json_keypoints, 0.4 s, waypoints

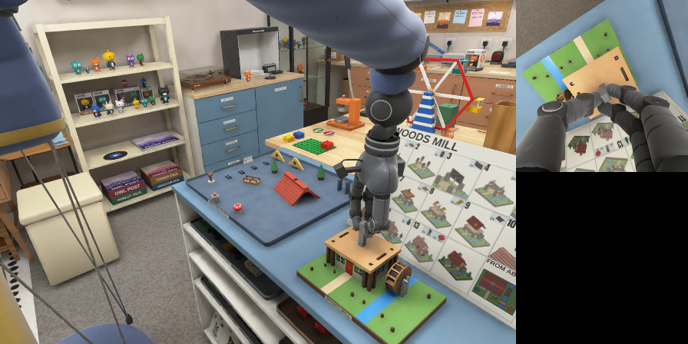R 510 -788 131, 1 7 -100, 69 73 6, 0, tips 0 -10 175, 15 15 178, -15 4 175. Camera -47 -1036 544, 63 64 -43, 69 -72 -7
{"arm": {"points": [508.7, -796.3, 250.6, 503.6, -795.1, 130.3, 517.3, -780.6, 131.6], "thumb": [0.0, -9.8, 175.4], "index": [15.2, 15.0, 178.0], "middle": [-15.2, 3.6, 175.0]}}

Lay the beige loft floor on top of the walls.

{"arm": {"points": [507.9, -796.1, 245.4, 502.9, -794.9, 125.1, 516.6, -780.4, 126.3], "thumb": [0.0, -0.7, 171.4], "index": [15.2, 1.6, 172.6], "middle": [-15.2, 1.2, 173.9]}}
